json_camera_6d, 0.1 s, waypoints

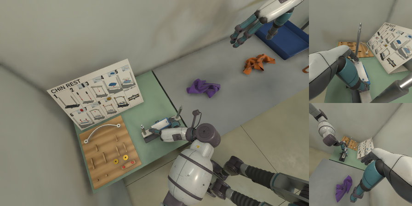R 383 -248 542, 2 41 91, -98 21 -7, 119, tips 21 -14 152, 30 130 154, 6 130 155. L 42 117 747, -30 -21 93, 88 -43 19, 65, tips 25 -5 154, 21 -125 154, 9 -56 78. Base. Camera 837, -2 -40 -91
{"right": {"position": [0.383, -0.248, 0.542], "rotation": [0.218, 0.890, -0.401, -0.976, 0.207, -0.070], "gripper": 0.119, "thumb": [0.021, -0.014, 0.152], "index": [0.030, 0.130, 0.154], "middle": [0.006, 0.130, 0.155]}, "left": {"position": [0.042, 0.117, 0.747], "rotation": [-0.360, -0.879, -0.314, 0.884, -0.429, 0.186], "gripper": 0.065, "thumb": [0.025, -0.005, 0.154], "index": [0.021, -0.125, 0.154], "middle": [0.009, -0.056, 0.078]}, "base": [0.000, 0.000, 0.000]}

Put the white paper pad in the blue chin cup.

{"right": {"position": [0.383, -0.248, 0.542], "rotation": [0.216, 0.889, -0.403, -0.976, 0.207, -0.066], "gripper": 0.119, "thumb": [0.021, -0.014, 0.152], "index": [0.030, 0.130, 0.154], "middle": [0.006, 0.130, 0.155]}, "left": {"position": [0.042, 0.117, 0.747], "rotation": [-0.358, -0.880, -0.312, 0.884, -0.427, 0.191], "gripper": 0.066, "thumb": [0.023, -0.004, 0.154], "index": [0.021, -0.126, 0.154], "middle": [0.009, -0.056, 0.079]}, "base": [0.000, 0.000, 0.000]}
